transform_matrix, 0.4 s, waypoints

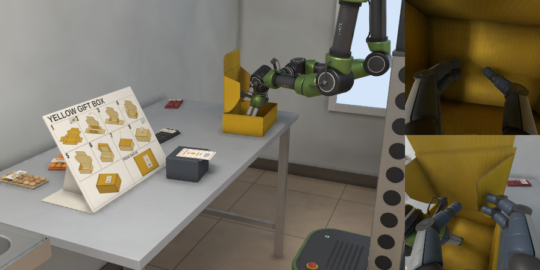R 519 -67 177, 85 46 -26, 48 -88 0, 39, tips 0 -29 145, 12 31 147, -12 23 146. L 489 25 22, 26 9 -96, 12 -99 -7, 39, tips 0 28 145, 12 -28 146, -12 -28 147. Base. Camera -235 1911 632, 43 -85 -31, -89 -45 0
right matrix: 0.225 0.475 0.851 0.519 0.123 -0.880 0.459 -0.067 0.967 0.001 -0.256 0.177; gripper: 0.039; thumb: 0.000 -0.029 0.145; index: 0.012 0.031 0.147; middle: -0.012 0.023 0.146
left matrix: 0.959 0.116 0.257 0.489 0.094 -0.991 0.094 0.025 0.266 -0.066 -0.962 0.022; gripper: 0.039; thumb: 0.000 0.028 0.145; index: 0.012 -0.028 0.146; middle: -0.012 -0.028 0.147
base: 0.000 0.000 0.000

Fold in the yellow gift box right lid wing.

right matrix: 0.212 0.557 0.803 0.556 0.144 -0.830 0.539 -0.032 0.966 0.001 -0.257 0.177; gripper: 0.038; index: 0.012 0.024 0.146; middle: -0.012 0.027 0.146
left matrix: 0.962 0.114 0.248 0.488 0.088 -0.990 0.113 0.026 0.259 -0.086 -0.962 0.011; gripper: 0.054; thumb: 0.000 0.043 0.147
